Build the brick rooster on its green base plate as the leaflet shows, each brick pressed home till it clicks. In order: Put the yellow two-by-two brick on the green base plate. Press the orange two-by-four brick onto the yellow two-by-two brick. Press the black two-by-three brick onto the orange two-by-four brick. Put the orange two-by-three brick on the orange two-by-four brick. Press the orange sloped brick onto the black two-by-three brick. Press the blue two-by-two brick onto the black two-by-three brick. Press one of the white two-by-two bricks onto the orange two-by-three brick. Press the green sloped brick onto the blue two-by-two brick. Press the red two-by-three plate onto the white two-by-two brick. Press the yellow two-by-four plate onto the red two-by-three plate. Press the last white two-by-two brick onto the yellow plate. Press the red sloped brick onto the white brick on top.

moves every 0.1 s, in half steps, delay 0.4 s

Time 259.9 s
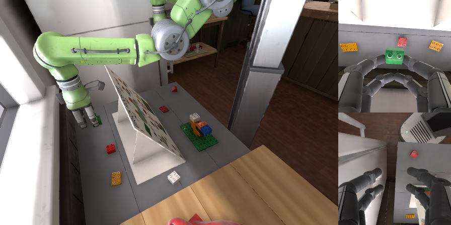C542 R484579476500600500552500415046t518469647i518531647m482531647r482470646e558538482 L423595359499600500549500413026t518520647i518478647m482493642r482507642e498541378

L502412592t500488496i499519494m500502500
L504422587i499519494
L506432579i499518494m500502499r500498499
L510450580i499518494
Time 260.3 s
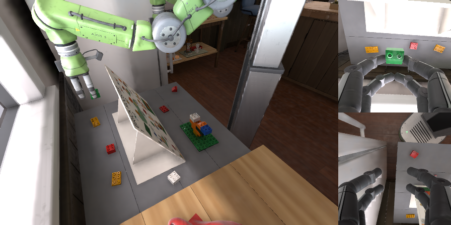C542 R484579476500600500552500415046t518469647i518531647m482531647r482470646e558538482 L422579376499600500549500413026t518520647i518478647m482493642r482507642e496537384

L514466585500500500500i499517494m500501499r500499500
L517480590500498500500
L521488595
L527492599
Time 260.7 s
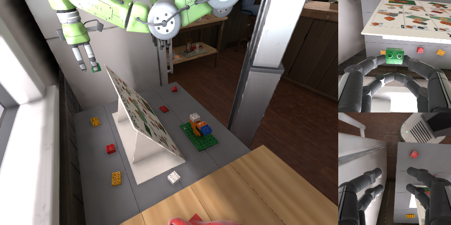C542 R484579476500600500552500415046t518469647i518531647m482531647r482470646e558538482 L423564396500600500550500413026t518520647i518478647m482493642r482507642e495529390

L531492604
L536492613502498499500t500489496i499517494m500501500r500499499
L540492616i499517494
L537498604i499517495
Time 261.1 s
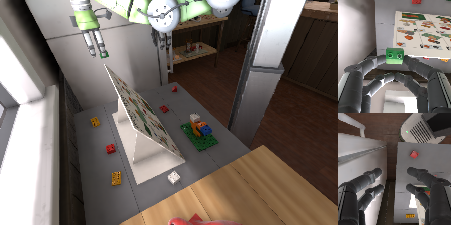C542 R484579476500600500552500415046t518469647i518531647m482531647r482470646e558538482 L427561415500600499550499414026t518520647i518478647m482493642r482507642e497527397

L533506582t500488496i499517494
L524508559i499518494m500502499
L516508539i499518494
L509504518i499518494
